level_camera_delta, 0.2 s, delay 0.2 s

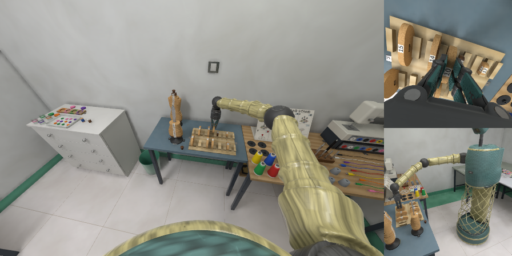R 196 712 885, 0 100 1, 99 0 -17, 15. Base. Head -10 40. Camera 823, 0 64 76, 100 0 0

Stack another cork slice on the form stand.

R473397484517515512485 B500500500
